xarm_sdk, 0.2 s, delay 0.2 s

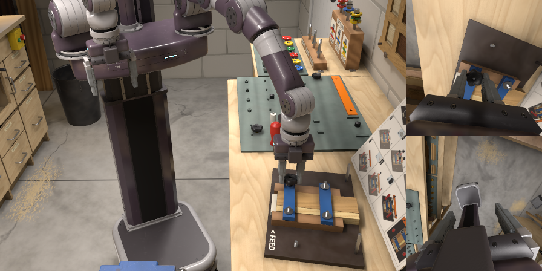R 321 -139 1162, 0 0 -100, 0 -100 0, 94. L 596 233 928, 0 0 -100, 43 90 0, 35. Base. Camera 1322 -286 1630, -78 30 -54, 39 92 -4
right.set_servo_cartesian([320.7, -138.8, 1161.8, 179.9, 0.1, 0.0])
right.set_gripper_position(850)
left.set_servo_cartesian([596.5, 232.5, 928.5, -179.8, -0.1, 154.6])
left.set_gripper_position(315)
base.move(0.0, 0.0, 0.0)

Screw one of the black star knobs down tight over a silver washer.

right.set_servo_cartesian([321.4, -138.9, 1161.6, 179.9, 0.1, 0.0])
left.set_servo_cartesian([597.4, 231.7, 925.3, -179.7, -0.1, 111.9])
left.set_gripper_position(1)
